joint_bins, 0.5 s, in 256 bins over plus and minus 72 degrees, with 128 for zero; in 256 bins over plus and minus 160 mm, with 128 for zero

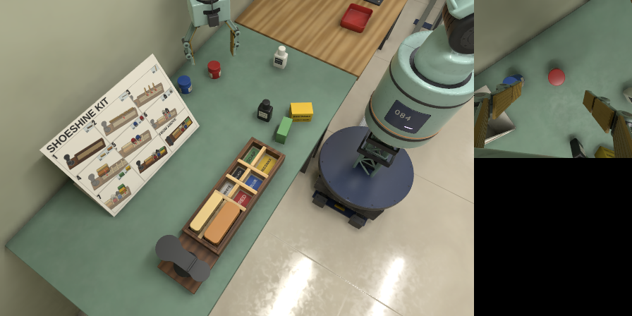R joints 65 41 104 1 35 63, 360 -690 947, 1 1 -100, -78 63 0, 140. Torso joints 155. Camera 1062 -119 1814, -40 -27 -88, -55 83 0

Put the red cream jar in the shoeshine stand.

131 130 127 128 127 127 203 128
